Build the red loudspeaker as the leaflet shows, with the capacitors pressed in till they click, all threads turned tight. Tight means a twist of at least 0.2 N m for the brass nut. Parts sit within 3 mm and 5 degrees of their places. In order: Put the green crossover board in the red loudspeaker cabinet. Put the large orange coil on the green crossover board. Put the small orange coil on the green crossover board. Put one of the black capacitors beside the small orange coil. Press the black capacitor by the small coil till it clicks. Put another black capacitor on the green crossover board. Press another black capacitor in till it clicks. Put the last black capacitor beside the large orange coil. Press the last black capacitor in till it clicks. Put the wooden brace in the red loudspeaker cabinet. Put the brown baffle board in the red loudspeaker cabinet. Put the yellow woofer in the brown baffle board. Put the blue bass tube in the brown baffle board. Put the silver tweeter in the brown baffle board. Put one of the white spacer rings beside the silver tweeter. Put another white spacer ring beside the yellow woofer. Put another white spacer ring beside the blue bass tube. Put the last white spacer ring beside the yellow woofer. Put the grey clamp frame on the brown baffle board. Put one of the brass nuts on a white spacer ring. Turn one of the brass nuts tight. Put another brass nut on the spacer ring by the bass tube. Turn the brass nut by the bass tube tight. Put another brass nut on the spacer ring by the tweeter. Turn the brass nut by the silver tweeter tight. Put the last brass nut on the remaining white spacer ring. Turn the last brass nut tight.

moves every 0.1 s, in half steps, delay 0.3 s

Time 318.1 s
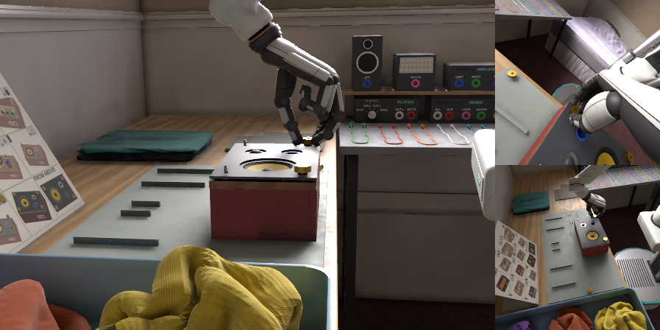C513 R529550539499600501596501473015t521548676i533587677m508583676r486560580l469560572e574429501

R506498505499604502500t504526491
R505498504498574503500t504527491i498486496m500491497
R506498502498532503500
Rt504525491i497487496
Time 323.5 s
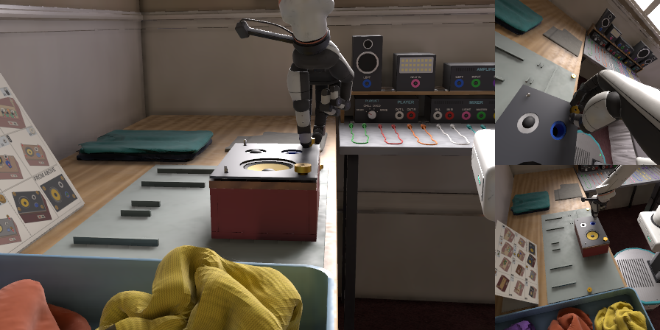C513 R530550538498600501551500586014t522549676i534586677m508583676r486558583l469558575e592416486

R502498504498604499500t502522493i498490497
R502498504497606500500t502520493i498491497m500494497r499502499
R502498504497606500500t502519494i498492498m500494498r500502499
R502498504497606500500t502518494m500495498
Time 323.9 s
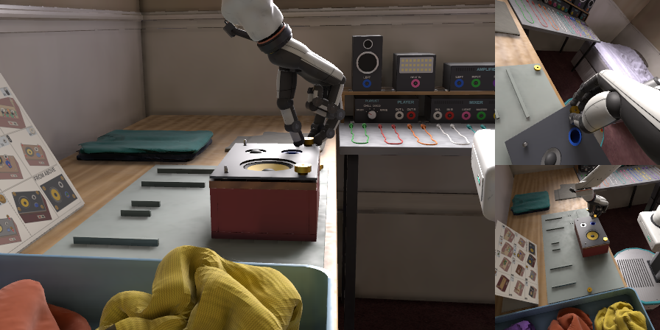C513 R529550539499600501599501513015t521549676i534586677m509584676r486559580l469559573e577425495

R505498504499606502500
R505498504499606502500t502517495
R506498502498606503500
R504498501498574503500
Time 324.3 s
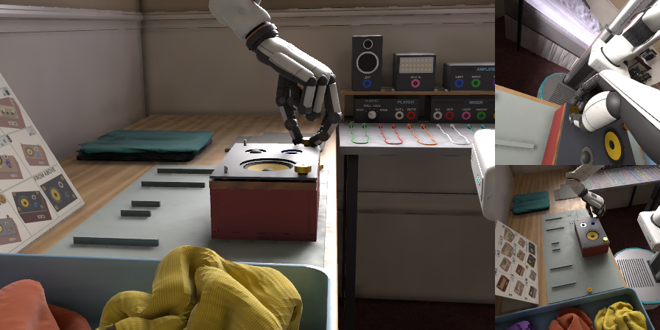C513 R530550540500600501578501438015t521549676i534586678m509585677r486561580l469559572e574431507

hold
R503498500499506502500t502516495i498493497m500495498
hold
Rt502515495
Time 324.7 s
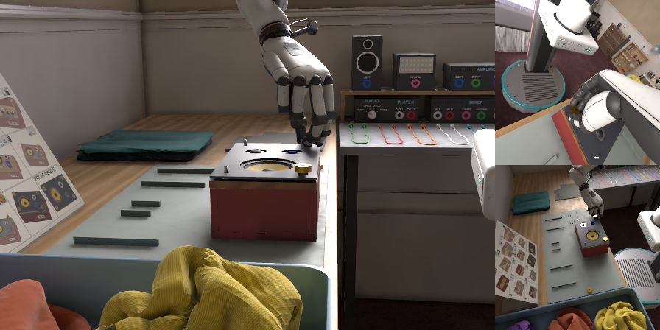C513 R530550540500600500545500411015t521548676i534586678m509585677r486561580l469559572e579431512

Rt502518495i499491498m500494498
Rt501512497i499494499m500496499
R503496500502498501500t500503500i500499500m500499500
R503496500502494501500t500499500i499501500m500501500
R503496500500490500500t500498499i500502499m500501499
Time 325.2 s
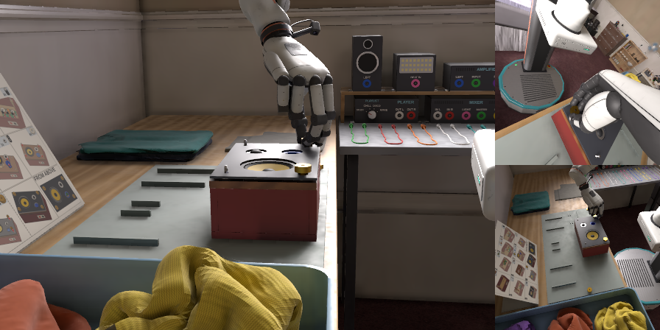C513 R530550540500600500545500411015t521549676i534586678m508585677r486561580l469559572e579430513

R500496500500476500500t500498499i500502499m500502499
R500498500500440500500i500502500m500502500
R501498498500408500500t500499500
R500500497500396500500t500499500
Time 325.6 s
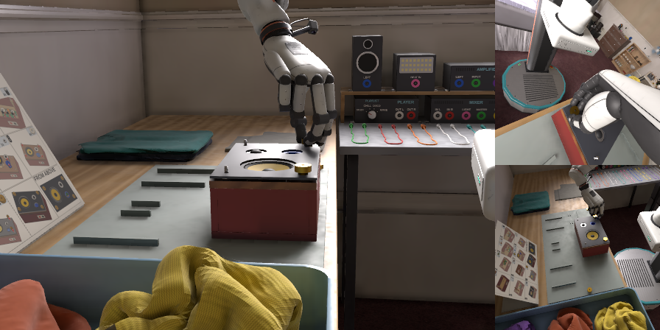C513 R530550540499600501559501419021t521546676i534589677m508588677r486561580l469559572e578430512

R500498497501394498500i500498499
R502498497503394500500i500498500r500500501l500500501
R502498497503394500500t500498500i500499500m500501500r500498506l500499502
R502498497503394500500i500501500
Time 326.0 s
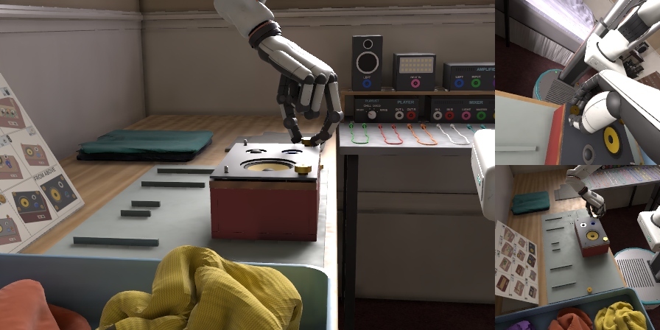C513 R530550540498600499599502484022t521545676i534589677m508589677r486561580l469559572e574429503

R501498498503394500500i500501500r500499503l500499502
R501498498503394500500r500500503l501499502
R504496498503394500500t501499501i500501501m500501501r500500504l502497505
R504496498503394500500r499501505l502497505
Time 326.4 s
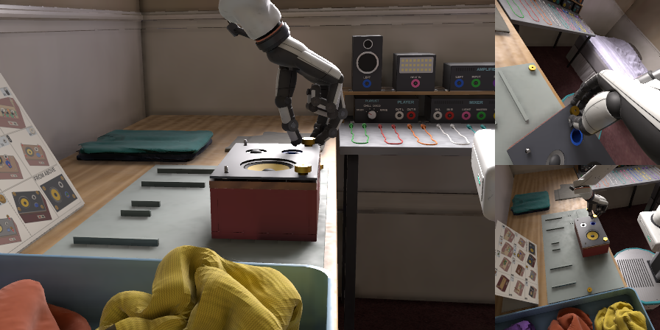C513 R530550539499600499585502552025t521543676i534589677m508590677r486559585l468558575e582421491

R504498498502396501500i500501500r500500503l501497504
R504498498500396503500r500500503l500500503
R504498498500400503500l500500502
R504498498500406503500r500499502l501500502
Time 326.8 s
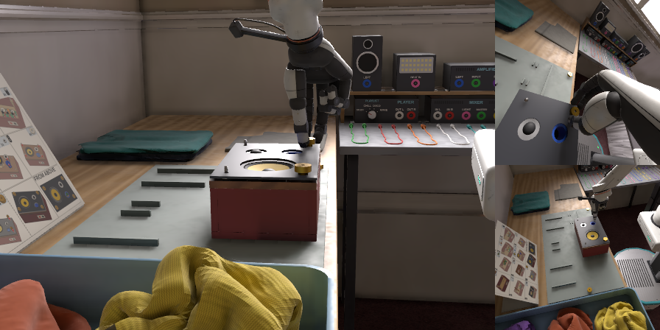C513 R530550539500600499521501598027t521542677i534590678m508591678r486559590l470554580e599414484

R506498499500412503500l501500502
R506498499500440503500r500499501
R504496498500476503500r500499501l500501501
Rr500499501l500501501
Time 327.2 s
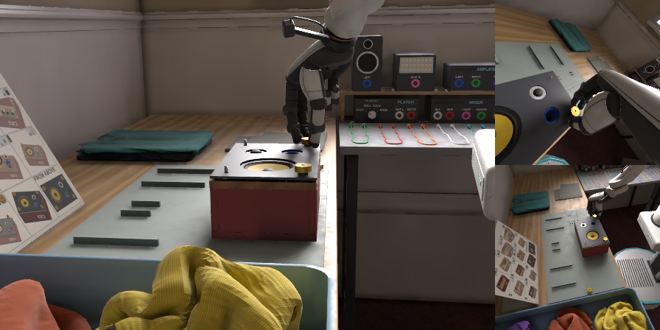C513 R530550539501600500445501584027t521542677i534591678m508591678r486558592l470554583e615410481

hold
Rt500502500m500499500
R502500501500502500500t500506500i500496500m501495500
R502502501500504500500
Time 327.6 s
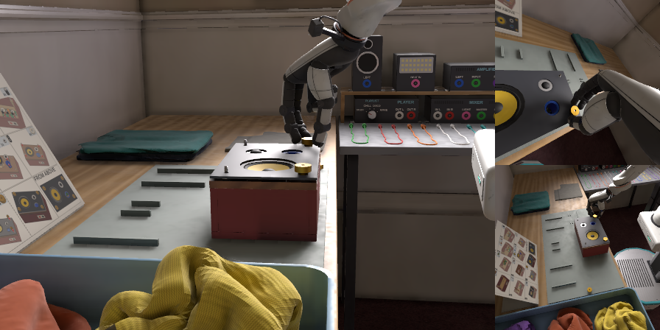C513 R530549539500600500441500581027t521542677i534591678m508591678r486557594l470555584e617410480

R502502501500506500500i500496500m500496500
R502502501500506500500t500507497i499498499m499497498r500500499
R500502500500506500500t502519494i498493498m499492496r500500496l500501497
R500500500500512500500t502518495l501501496
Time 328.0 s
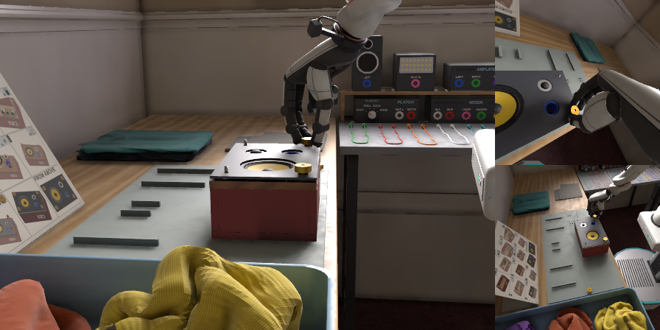C513 R531550539500600500443500582019t521546677i534587678m509586678r486557594l470555584e616410481

R500498500500536500500t502518494i499492497r500500496
R499498502500568500500t502522493i499490497m500492497r500500496l501501496
R499500502500590500500t502523492r500500496
R499498502501600498500t502524492i498489497m500491497r500501496l500501497
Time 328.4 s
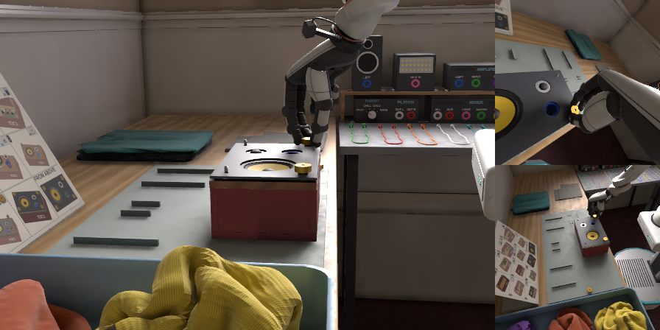C513 R531550539499600500455500589016t521548676i533587678m508584677r486557590l470556581e615410481

R499498502500606497500t502522493i498490497m500492497r500501496l500501497
R498500503498606499500t502520493i498492497m500494497r500501496l500501497
R498500503498606499500t502517495i498494498m500495498r499501496l500501497
R500500503498606499500t503515496m500496499l500501497
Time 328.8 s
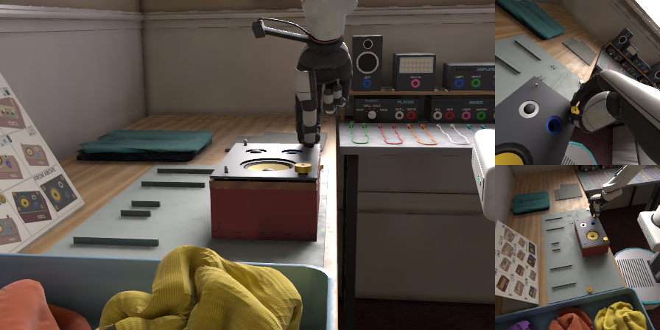C513 R530550539498600500536500593015t521548676i534586677m509583677r486558584l470558576e599414484

R500500503498606499500t503514496i499495499r499502498
R500500503497606498500t503514496m500496498r500502498
R499500504496606499500t503513496m500497498
R501500506497606500500t502511497i499496498m500497499r500502499
